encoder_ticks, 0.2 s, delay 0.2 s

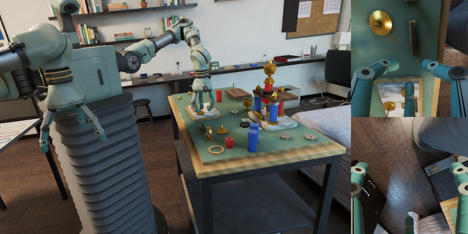R joints 95 38 -74 130 -119 127 139, 354 -146 233, 0 0 -100, 0 100 0, 142, tips 0 -82 147, 71 41 147, -71 41 147. L joints -3 110 -16 130 -107 74 -82, 294 439 122, -1 0 -100, -15 -99 0, 45, tips 0 33 147, 25 -15 147, -25 -15 147. Torso joints 386. Base. Camera 929 -271 463, -71 60 -37, 67 74 -10
3130,2482,1208,3532,689,3497,3634,142,0,-82,147,71,41,147,-71,41,147,2009,3298,1870,3529,831,2893,1110,45,0,33,147,25,-15,147,-25,-15,147,386,0,0,2048

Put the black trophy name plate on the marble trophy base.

3130,2482,1209,3533,689,3497,3634,142,0,-82,147,71,41,147,-71,41,147,1726,3307,2099,3511,795,2836,953,31,0,26,145,17,-10,144,-16,-10,144,386,0,0,2048
